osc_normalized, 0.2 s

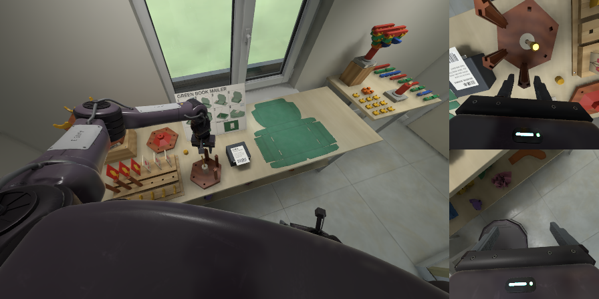R 230 -260 139, 34 0 -94, 0 -100 0, 110. L 500 204 130, 0 1 -100, -16 99 1, 42. Base. Camera 120 15 821, 51 11 -85, 22 -98 0

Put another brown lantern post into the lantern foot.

[0.000, 0.000, 0.000, 0.000, 0.000, 0.000, -1.00, 0.002, -0.001, 0.127, 0.000, 0.000, 0.000, 0.24, 0.000, 0.000, 0.000]
